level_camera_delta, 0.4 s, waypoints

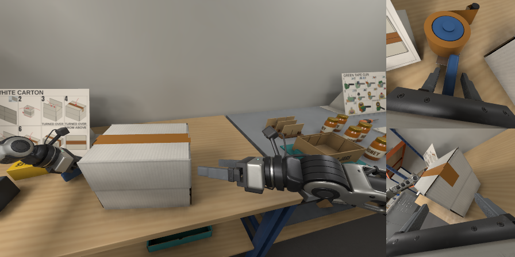R 55 269 264, -83 33 44, 55 47 69, 110. L -405 394 402, 34 77 54, 84 0 -54, 50. Base. Camera 422, 0 50 86, 100 0 0

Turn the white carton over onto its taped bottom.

R500500500 L488418482500500500516 B500500500
